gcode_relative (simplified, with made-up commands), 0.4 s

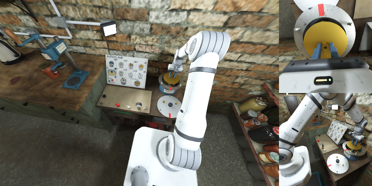R 657 1 178, -1 0 -100, -3 100 0, 28. Camera -4 164 789, 57 12 -82, 21 -98 0

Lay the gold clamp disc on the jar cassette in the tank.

G91 G1 X1.1 Y-2.4 Z-12.4 A0.0 B0.0 C0.0 S0.0
